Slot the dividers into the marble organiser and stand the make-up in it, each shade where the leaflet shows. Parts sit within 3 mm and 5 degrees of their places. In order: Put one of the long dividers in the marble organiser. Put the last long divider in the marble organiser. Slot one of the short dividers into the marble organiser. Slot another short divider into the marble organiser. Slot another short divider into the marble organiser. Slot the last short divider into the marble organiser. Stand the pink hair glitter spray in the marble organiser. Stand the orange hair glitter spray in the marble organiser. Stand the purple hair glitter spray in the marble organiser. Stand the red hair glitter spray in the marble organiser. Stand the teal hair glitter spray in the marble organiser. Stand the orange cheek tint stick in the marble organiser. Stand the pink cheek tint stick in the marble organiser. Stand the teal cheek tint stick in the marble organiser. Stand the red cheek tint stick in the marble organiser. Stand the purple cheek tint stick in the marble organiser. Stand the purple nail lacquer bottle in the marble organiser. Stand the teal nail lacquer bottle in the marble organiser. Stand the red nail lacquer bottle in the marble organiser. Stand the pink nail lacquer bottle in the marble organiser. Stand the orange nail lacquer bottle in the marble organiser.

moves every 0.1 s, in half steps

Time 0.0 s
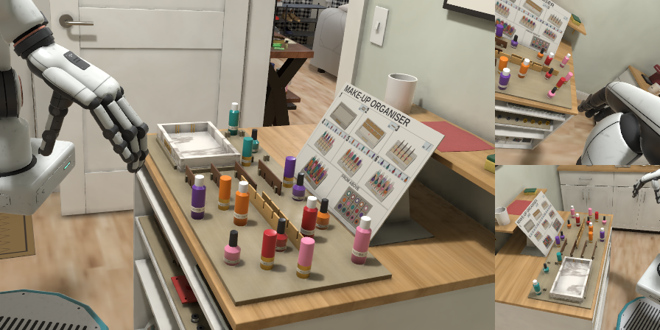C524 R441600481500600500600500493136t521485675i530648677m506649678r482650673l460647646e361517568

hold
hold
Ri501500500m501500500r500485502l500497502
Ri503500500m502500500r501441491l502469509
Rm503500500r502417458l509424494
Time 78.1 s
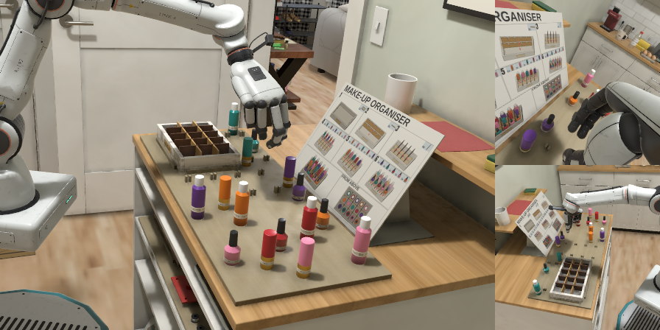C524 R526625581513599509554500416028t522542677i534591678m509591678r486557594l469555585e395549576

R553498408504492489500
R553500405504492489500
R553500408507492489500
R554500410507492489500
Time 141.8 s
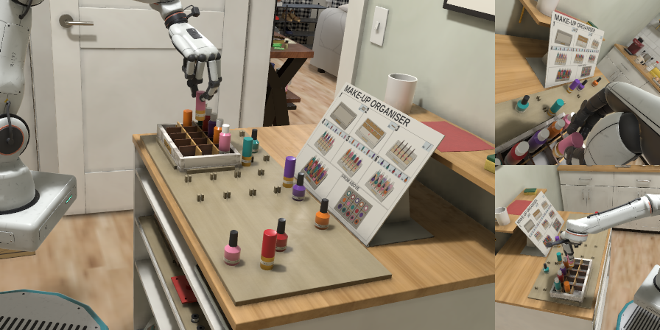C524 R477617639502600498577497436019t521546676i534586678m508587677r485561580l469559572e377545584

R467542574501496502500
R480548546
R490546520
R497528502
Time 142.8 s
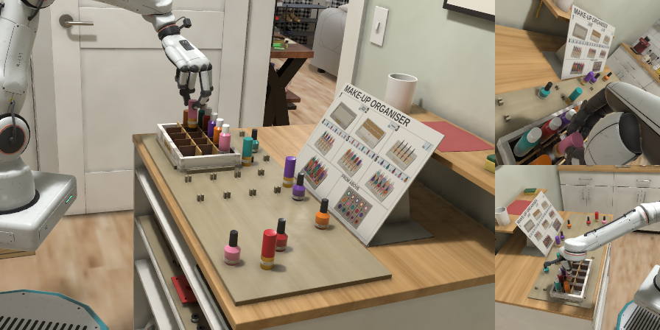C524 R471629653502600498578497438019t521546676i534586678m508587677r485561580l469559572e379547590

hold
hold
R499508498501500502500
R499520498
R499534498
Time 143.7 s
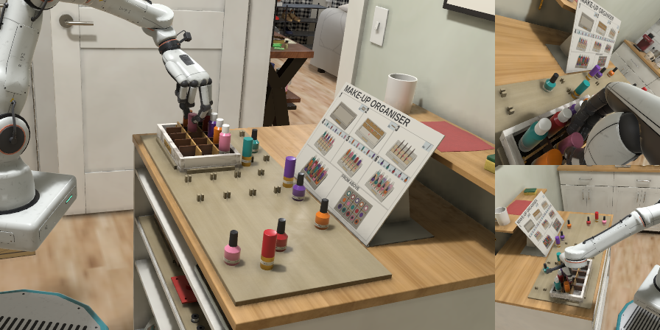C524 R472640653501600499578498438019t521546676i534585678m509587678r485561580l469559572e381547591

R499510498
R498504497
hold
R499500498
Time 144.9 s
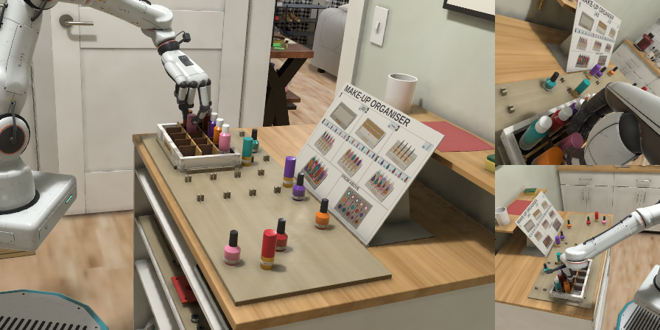C524 R471640653501600499578498438019t521546676i533585678m509587678r485561580l469559572e381547591

hold
R499500498
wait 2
R499500498t501508498i499495499m500496499
Rt500503499i500498499m500499499
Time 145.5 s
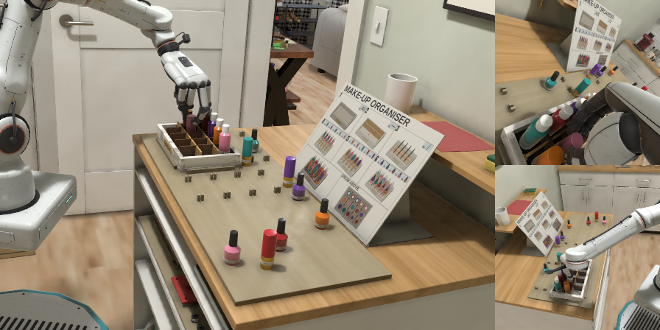C524 R471641653501600499578498438019t521546676i533585678m509587678r485561580l469559572e381547592

Rt500499500i500501500m500501500
Rt500499500
Rt500498500i500502500m500502500
R500494497t500498500i500502500m500503500
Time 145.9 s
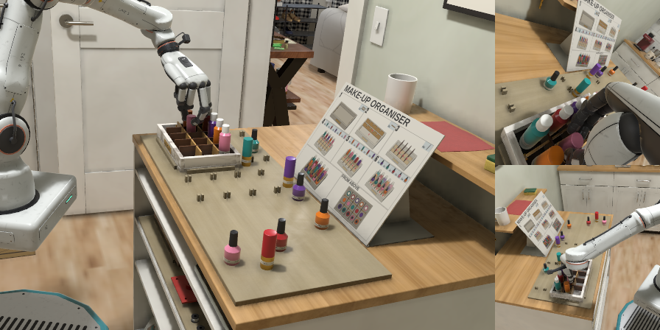C524 R471641653501600499578498438024t520543677i534588678m509590678r485561580l469559572e381547592

R500468497t500495500i500507500m500506500r500499502l500499502
R505440496t501496500m500504500r500500505
R522424483501498502500r500499506l500499506
R545424467501496502500r501499504l501496506
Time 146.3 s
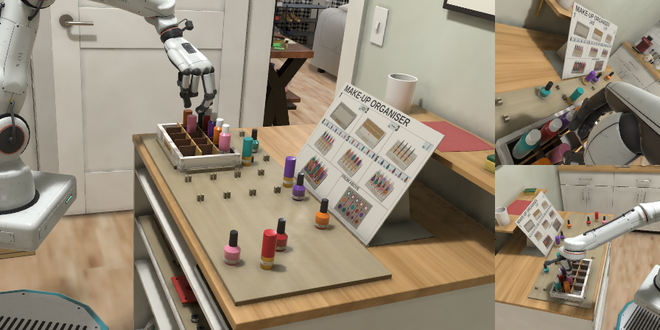C524 R473630652501600499579499438033t521539677i534594678m509594678r485560584l468558575e380547589

R569438451r501496506l501498507
R580464443500496500500r500497505l501499506
R589484435r500498505l501501504
R589496435502496499500r500500503l501500502
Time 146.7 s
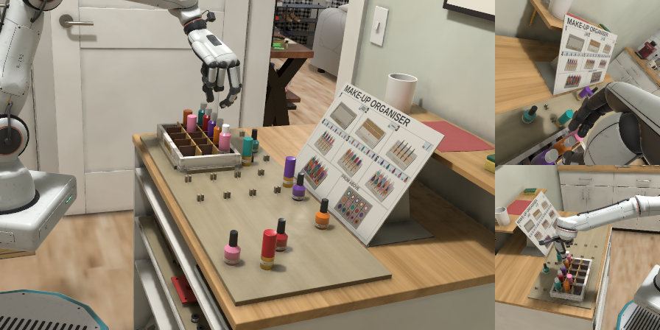C524 R492621639499600500580500441034t521539677i534594678m509594678r486556592l470556584e384547587

R589510435r500501502
R586524438500496497500
R575546447500496497500
R556562459r500500501
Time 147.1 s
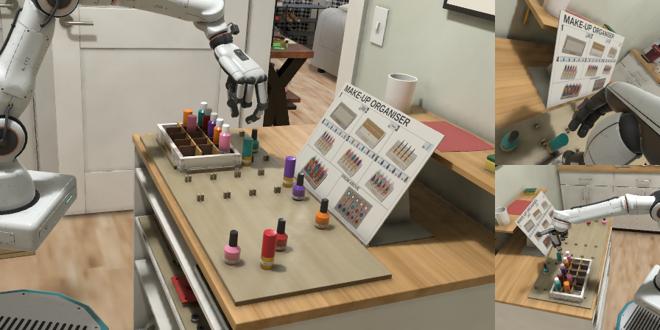C524 R510628627499600500582501443034t521539677i534594678m509594678r486557593l470555584e393550587

R532562475500498497500
R511550489
R500528497
hold
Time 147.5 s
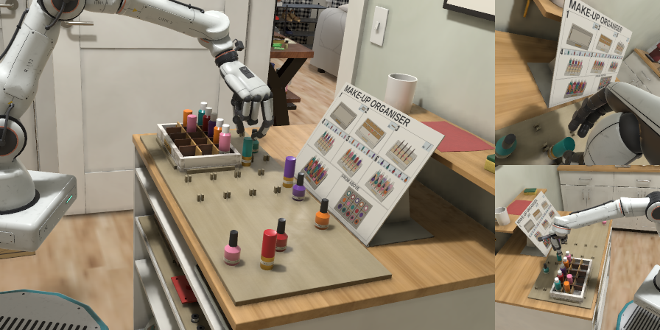C524 R513637625499600500583501444034t521539677i534594678m509594678r486557594l470555584e397551587

hold
hold
R499514498t500503500i500497500m500497500
R498530497500500497500t500505500i500495500m500495500
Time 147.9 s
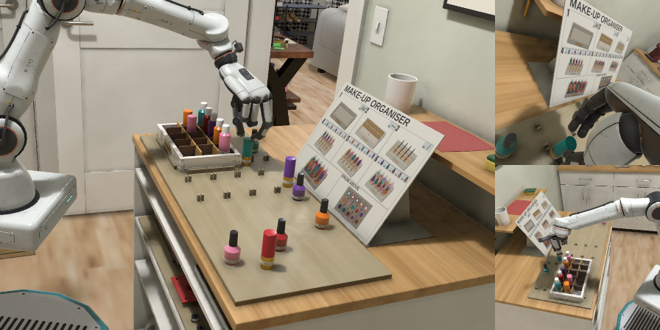C524 R513638625500600500583500444032t521540677i534593678m509593678r486557594l470555584e397551587

R498532497i500495500m500495500
R498522497t500504500i500495500m500495500
R499512498500500500500t500504500i500495500m500495500
Rt500499500i500495500m500499500
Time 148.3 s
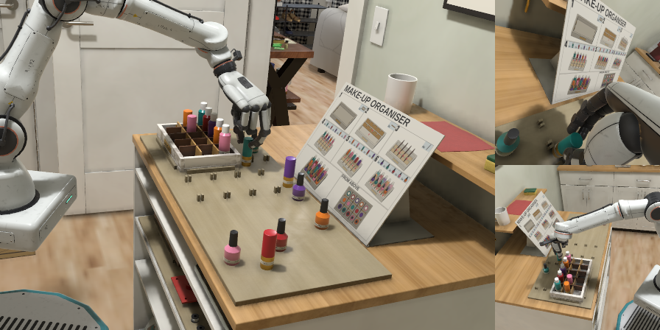C524 R514644625501600500583500444022t521544677i534587678m509587678r486557594l470555584e397552588

Rt500502499i500499499m499499499
Rt501508498i499498499m499497499r500500498l500500498
Rt501513497i499497499m500495499r500500496l501500496
R499494498t501509498m500496499r500500496l501501496
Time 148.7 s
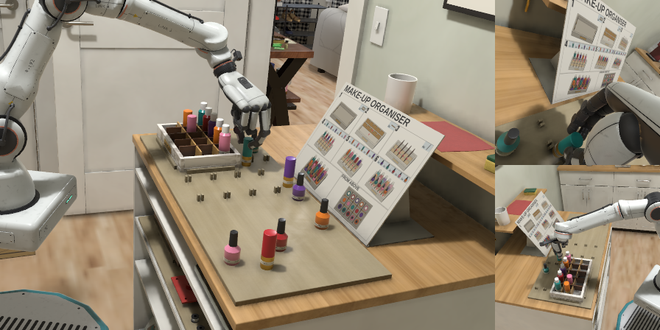C524 R513644625501600500583500444020t522545676i534587678m509587678r486557592l470555582e398552588

R497470500i499495499r500500496l501501496
R496442498500498500500t500508498m500495498r500500496l501501496
R493414501t500509498i499495498r500500496
R487400503500498500500r500501496l500501497
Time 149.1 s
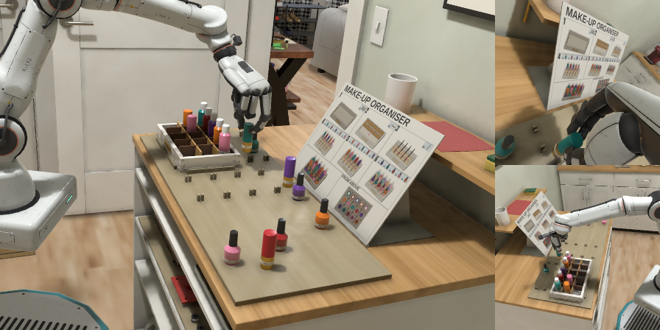C524 R513631625501600500583499445020t521545676i533586678m509587678r487557586l470557577e395550586

R477396510500496500500t501510497i499495498r499501496l500501497
R464398515500494500500t501512497m499494498r499501496l500501497
R443414524i499494498m499494497
R426432532499496498500r500502498l500501498
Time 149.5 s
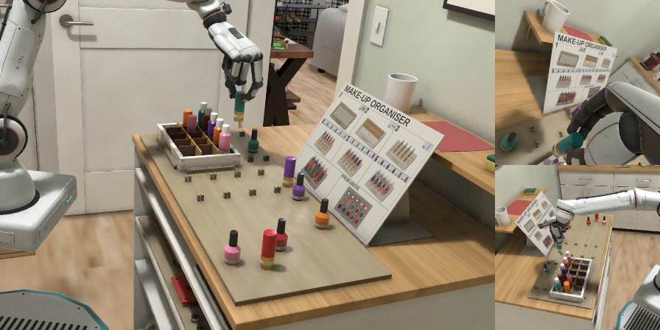C524 R503611629502600500585499447019t521546676i533586678m508586678r486558581l470558573e387547584

R413464538497494500500
R404490542498494501500
R407520540r499502499l500501500
R414546536500496503500
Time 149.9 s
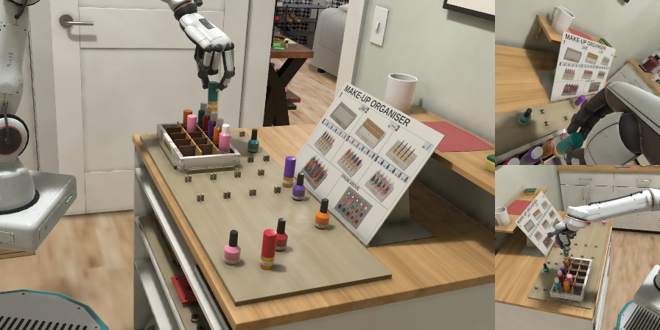C524 R486609637503600499586497450019t521546676i533586678m508586677r486560580l469559572e376544580

R437570526500496503500
R460582516501496502500
R479572506
R490552500
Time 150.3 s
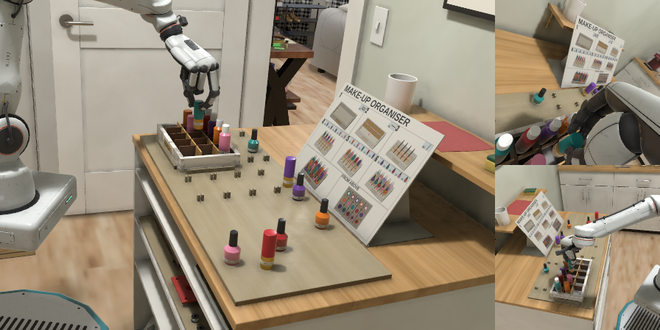C524 R476626641503600499588497452019t521546676i533586678m508586677r485561580l469560572e373543579

R498526497
hold
hold
hold
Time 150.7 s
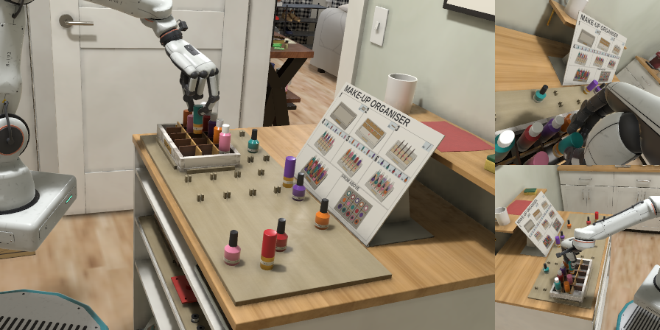C524 R476629641502600499588498452019t521546676i533586678m508586677r485561580l469560572e374543579

R500508500500500503500
R500520500502500506500
R499534498
R499538498
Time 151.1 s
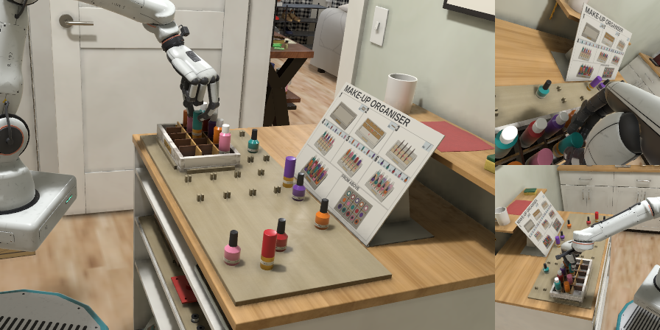C524 R476634641499600500588501452019t521546676i533586678m508586677r485561580l469560572e375544580

R499536498
R499530498
R498520497
R499510498
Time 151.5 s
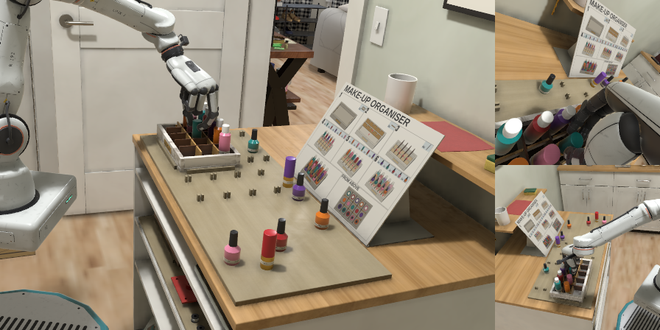C524 R476640641500600500588500452019t521546676i533586678m508586677r485561580l469560572e376544582

R499504498
hold
hold
Rt500509498i499496499m500496499
R499500498t500503500i500499500m500499500
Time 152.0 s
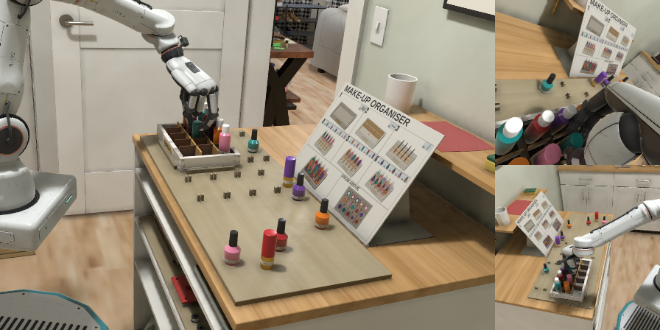C524 R476641641500600500588500452020t521545677i533586678m508586678r485561580l469560572e377544582

Rt500499500i500501500m500501500
Rt500499500i500501500
R499498498t500498500i500502500m500502500
R499492498t500498500i500503500m500503500
R500468497t500495500i500506500m500506500r500499502l500499502
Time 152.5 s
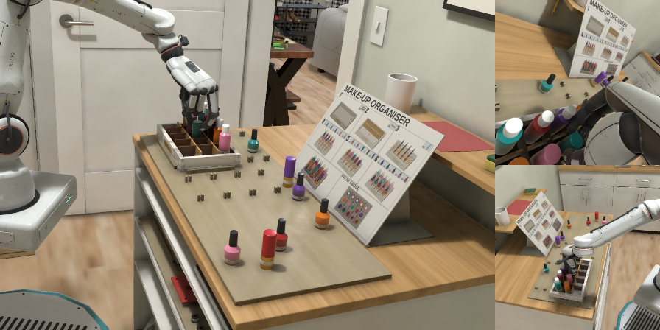C524 R476640641500600500588500452026t521542677i534589678m508590678r485561580l469560573e376544582

R501444492r500498506l500500504
R510434464l500498505
R520440434r501496506l502497508
R528458409500502500500m501501500r501497505l502497505
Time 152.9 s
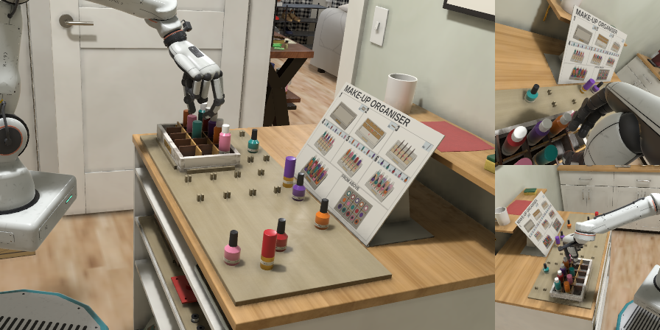C524 R478628634500600501588501452034t521539677i534594678m508594678r486558587l469557579e373543576

R532480399r500498504l501498504
R533494393r500500503l500500503
R532496394499502498500l500500503
R532498394499504498500r500501502
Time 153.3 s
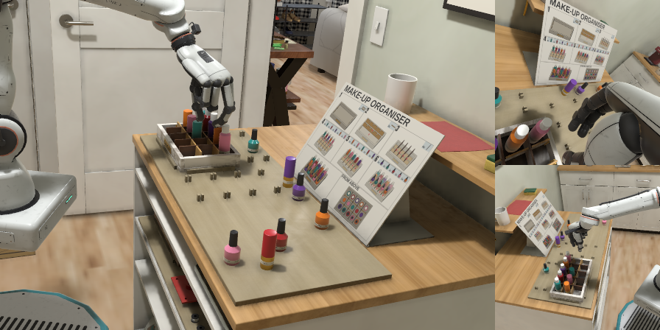C524 R487625609499600501587501451034t521538677i534594678m509594678r486556592l470556584e368542570

R532498394
R532500394r500501502
R532498394496504498500
R533498396
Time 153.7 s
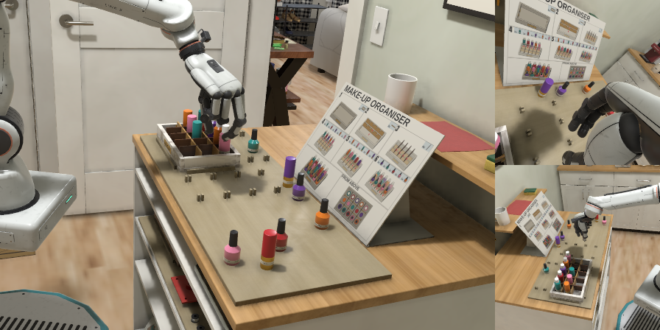C524 R494625586499600500586501449034t521538677i534594678m509594678r486557594l470556585e366542568

R533498393499504498500
R533500393
R533500393
R532500394498504497500
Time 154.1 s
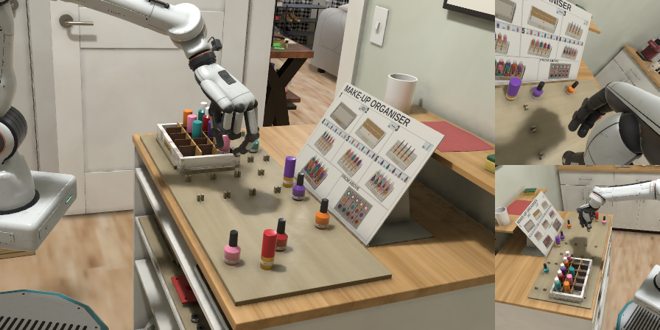C524 R502626563499600501586502448034t521538677i534594678m509594678r486557594l470556585e370542568

R533498393
R533500396
R533498393498502497500
R533500393499504498500
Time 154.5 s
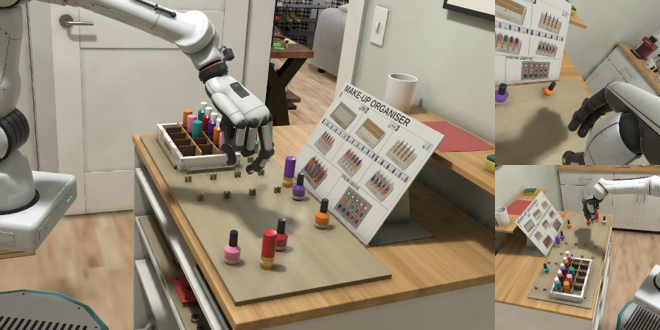C524 R509625543499600501585501447034t521538677i534594678m509594678r486557594l470556585e377543565

R531500397
R533500396496504498500
R533498393
R533504396
